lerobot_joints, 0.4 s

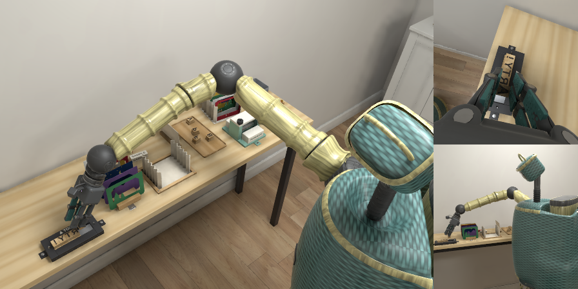R joints 111 27 63 90 107 44 3, 886 23 88, 31 41 -86, 80 -60 0, 25. Torso joints 506. Base. Camera 327 723 1179, 13 -72 -68, -97 -23 6
{"j1.pos": 110.7, "j2.pos": 27.4, "j3.pos": 63.3, "j4.pos": 89.7, "j5.pos": 107.5, "j6.pos": 43.5, "j7.pos": 3.1, "grip.pos": 22, "t1.pos": 505.6, "forward.pos": 0.0, "left.pos": 0.0, "turn_left.pos": 0.0}

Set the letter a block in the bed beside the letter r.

{"j1.pos": 110.1, "j2.pos": 27.4, "j3.pos": 62.7, "j4.pos": 89.8, "j5.pos": 106.5, "j6.pos": 42.5, "j7.pos": 3.6, "grip.pos": 18, "t1.pos": 505.7, "forward.pos": 0.0, "left.pos": 0.0, "turn_left.pos": 0.0}
